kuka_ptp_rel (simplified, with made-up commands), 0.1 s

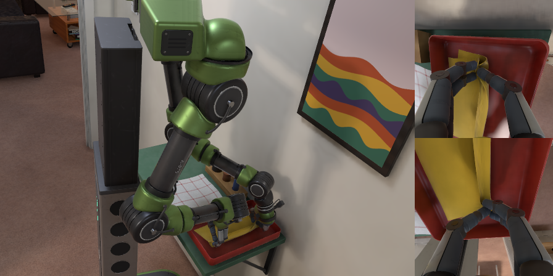R joints -16 -32 110 40 -80 84, 220 -109 856, 0 0 -100, 24 -97 0, 0, tips 0 3 142, 12 6 147, -12 16 145. L joints -48 7 76 0 -60 144, 415 -66 850, 15 39 -91, 23 -91 -35, 0, tips 0 -3 142, 12 -19 146, -12 -19 146. Torso joints 782. Base. Camera -227 -966 1929, 32 77 -56, 94 -30 13

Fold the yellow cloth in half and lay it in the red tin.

L: PTP_REL {A1 -0.61, A2 0.89, A3 0.13, A4 -1.44, A5 -3.31, A6 0.60}
